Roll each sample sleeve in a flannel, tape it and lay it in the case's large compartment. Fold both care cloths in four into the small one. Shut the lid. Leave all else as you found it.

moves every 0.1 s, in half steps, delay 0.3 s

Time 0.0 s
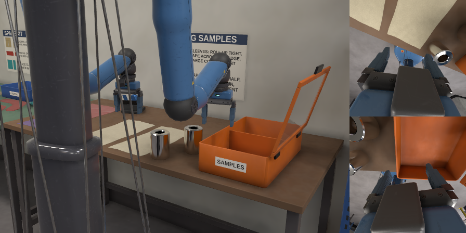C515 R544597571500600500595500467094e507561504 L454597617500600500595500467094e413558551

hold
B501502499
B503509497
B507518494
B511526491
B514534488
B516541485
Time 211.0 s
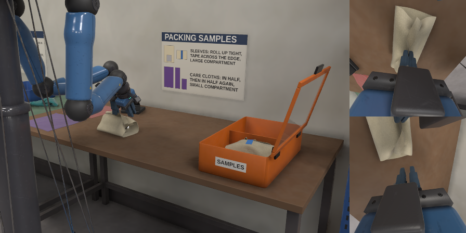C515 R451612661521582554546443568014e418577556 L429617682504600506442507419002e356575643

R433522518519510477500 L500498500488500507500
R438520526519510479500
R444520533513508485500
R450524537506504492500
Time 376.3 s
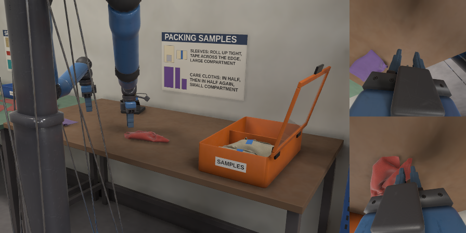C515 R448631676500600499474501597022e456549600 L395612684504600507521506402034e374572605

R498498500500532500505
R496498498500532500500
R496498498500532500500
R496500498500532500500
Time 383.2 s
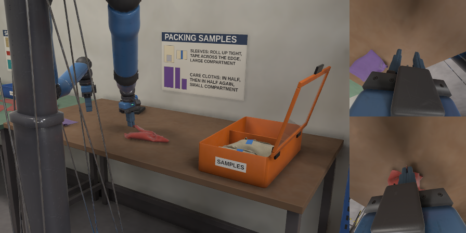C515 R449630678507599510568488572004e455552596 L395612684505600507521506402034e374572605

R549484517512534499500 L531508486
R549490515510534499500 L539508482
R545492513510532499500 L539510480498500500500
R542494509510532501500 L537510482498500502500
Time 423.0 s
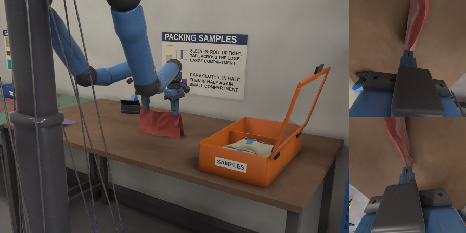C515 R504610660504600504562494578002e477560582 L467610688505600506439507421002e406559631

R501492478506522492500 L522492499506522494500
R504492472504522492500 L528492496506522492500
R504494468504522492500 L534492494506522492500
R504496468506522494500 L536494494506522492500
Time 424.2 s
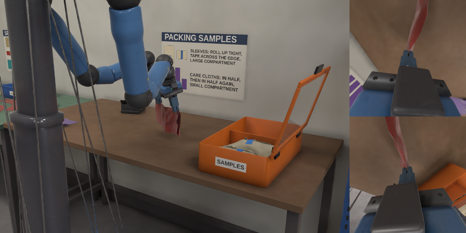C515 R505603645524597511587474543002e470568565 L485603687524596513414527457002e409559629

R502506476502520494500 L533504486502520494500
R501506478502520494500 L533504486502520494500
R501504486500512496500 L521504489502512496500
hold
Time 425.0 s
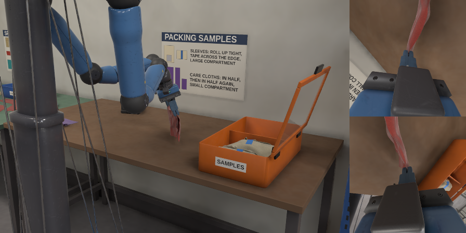C515 R506605636534594506592466518002e467570558 L497605681534594508408535481002e413557629

hold
hold
hold
hold
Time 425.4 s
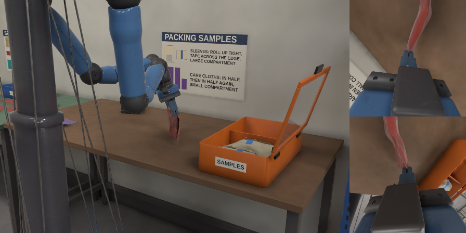C515 R505605636534594506592466519002e467570558 L496605682534594508408535481002e413557629

hold
hold
hold
hold
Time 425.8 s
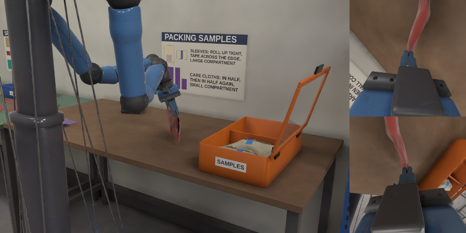C515 R505605636534594506592466519002e467570558 L496605682534594508408535481002e413557629

hold
hold
hold
hold
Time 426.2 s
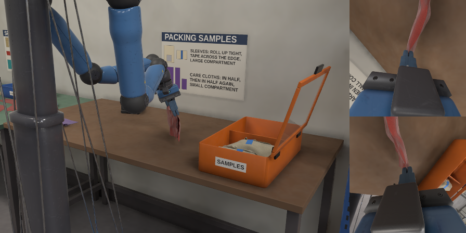C515 R505605636534594506592466519002e467570558 L496605682534594508408535481002e413557629

hold
hold
hold
hold
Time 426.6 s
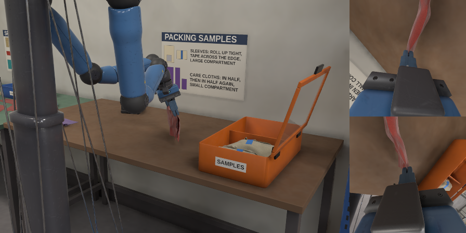C515 R505605636534594506592466519002e467570558 L496605682534594508408535481002e413557629

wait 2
R484508497502502496500 L484508497500502496500
R468518494503502492500 L468518494501502492500
R460522491503500490500 L460524491503500490500
R458522491503500492500 L457524489503500490500
R455526489503500492500 L455524489503500492500
R452528491501500492500 L453526489503500492500
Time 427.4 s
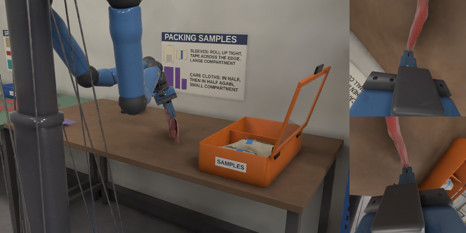C515 R501608635537593506591462518002e466570555 L492608681537592508409538481002e409560627

R450528491501500492500 L452528491503500490500
R450528491503500492500 L452530491501500490500
R457530489502500494500 L456530491500500494500
R462528492500500496500 L460530491500500496500
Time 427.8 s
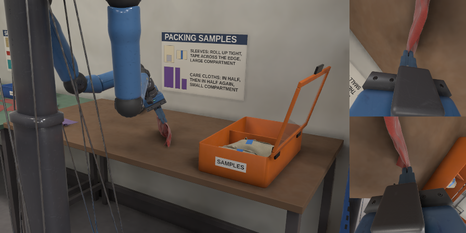C515 R491614633543590507588456517002e463571550 L482614678543590510412545482002e398566621

R464528492500500498500 L466528494
R466530494500500498500 L468530494502500498500
R470530494500500498500 L470530494502500498500
R472528494502500498500 L470528494500500498500
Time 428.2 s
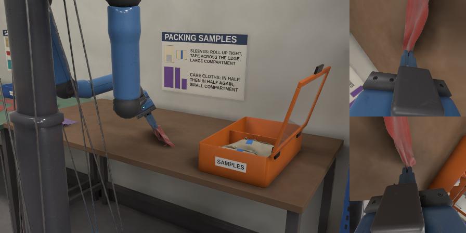C515 R481620631548588508586452517002e462572547 L472620677548587510414549482002e388569615

R470526494 L470528494
R470526494500500502500 L470528494
R472526494 L474526494500500502500
R474524494 L474524494
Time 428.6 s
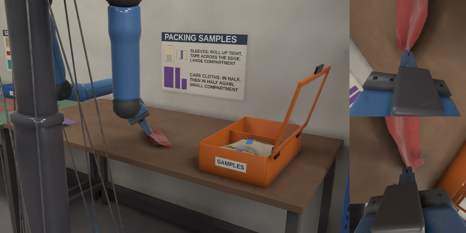C515 R475627630549587509585450516002e462572546 L466627675549587511415550483002e383570611

R476524494500500502500 L474524494500500502500
R476522496500500504500 L476522494500500502500
R478522497 L478522495500500502500
R480520497500500502500 L480520495500500502500
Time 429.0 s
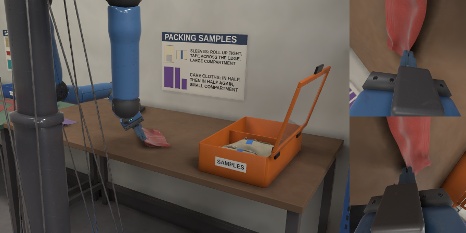C515 R468632629548587509586451517002e461572547 L459633674548587510415549482002e380571608

R488512497 L488512497500500502500
R496502498500500502500
hold
hold
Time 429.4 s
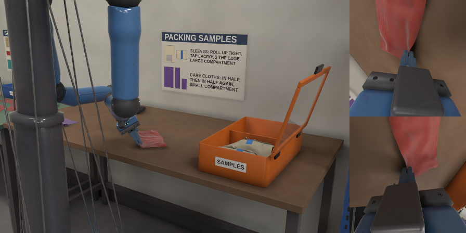C515 R464637628547588509586453517002e461571548 L455637673547588510414548482002e378571606

hold
hold
R500498500500500500510 L500498500500500500510
R498498500500500500507 L498498500500500502507
R498498500 L498498500
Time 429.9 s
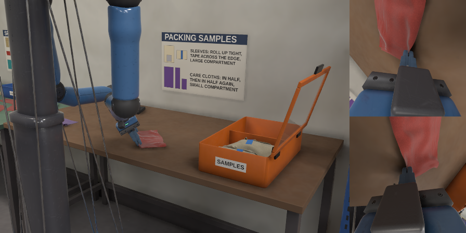C515 R464637628546588508587453517002e461571548 L455637673546588510414547482002e378571606

R498498500498500502512 L498498500500500500512
R496498500 L496498500
R494498500500500502508 L494498498500500502508
R490498497500500506500 L490500497498500506500
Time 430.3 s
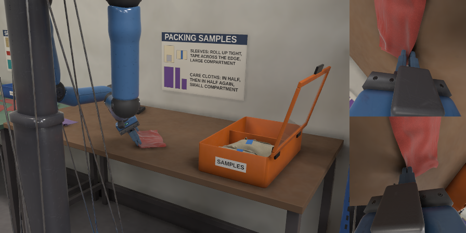C515 R463637628546589508587454517007e461571548 L455637673545588510413547482012e378571606

R488500497499500510509 L488500497497500510506
R486500497497500510500 L486498497497500510500
R482500497497500510500 L482500495497500510500
R482500497499500510500 L482500497497500512500
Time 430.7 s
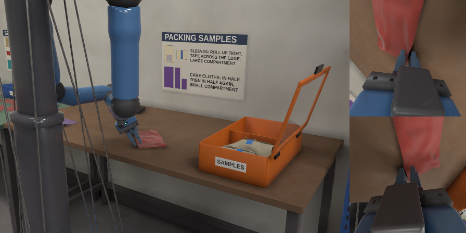C515 R462637627542590508589457517020e461571548 L453637673543590509412544482020e378571606

R486498497499500510505 L486498497499500512505
R490490497497500510500 L490490497499500510500
R492482497497500510503 L492484497497500508503
R494478498497500510500 L494478500497500508500
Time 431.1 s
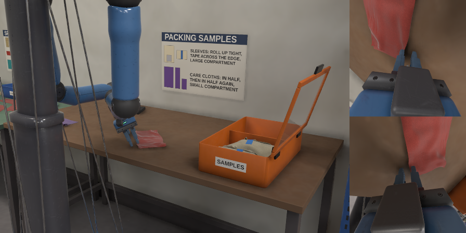C515 R458637627535593506592464518025e461571547 L449637672535593508409536481025e378571606

R496476500497498508503 L496474498497498510500
R502476502497488508500 L496476496497488508500
R510478503496476508500 L496478496496476506505
R522478503496472506500 L496480494496472506500
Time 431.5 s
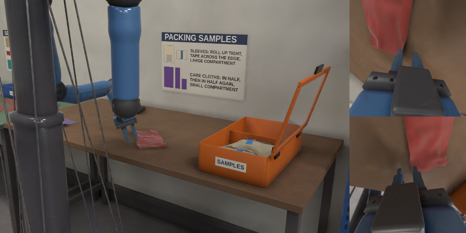C515 R457633626528596505594471519031e461572547 L448633672529596507406530480028e379571607

R530478506496472506504 L499478492496472508500
R538480508496472506500 L499480490496472508500
R543480511496472506500 L499480490496470506504
R549480513496472506500 L501480490496470506500
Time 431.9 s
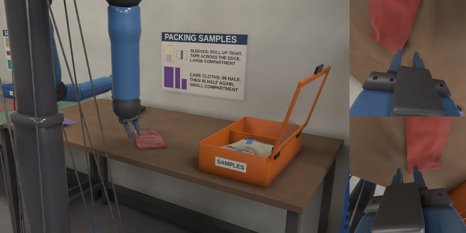C515 R460628627522597506591477536035e462572545 L447628671522597508410524464033e380571607

R551482515496470506505 L501482488494472506500
R551484517496470506500 L501484486494472506500
R549484517496472508500 L499484486496472508505
R547486517496472508500 L499488486496472508500
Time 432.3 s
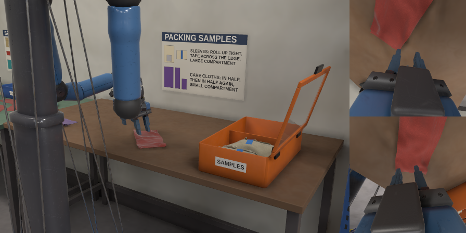C515 R470623630515599507582483555040e463572546 L447624668516598509420518443037e380571607

R543490519496472506504 L501490484496472506500
R535492520496472506500 L501492484496472506500
R525494522496470506500 L501496486496472506504
R519498523498470504500 L501498486496472502500
